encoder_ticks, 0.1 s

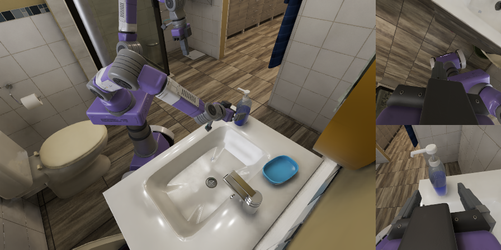R joints 27 43 12 94 65 33 -129, 610 -178 139, 58 65 -49, 75 -66 0, 94. L joints -25 6 2 113 -20 62 7, 371 79 304, 15 -8 -99, -46 -89 1, 0. Torso joints 205. Camera 492 -807 701, -11 68 -72, 99 9 -7
2353,2537,2184,3115,2787,2424,583,94,1760,2114,2066,3332,1821,2754,2132,0,205

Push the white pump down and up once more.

2358,2486,2150,3145,2783,2469,590,94,1760,2115,2066,3331,1821,2755,2132,0,204
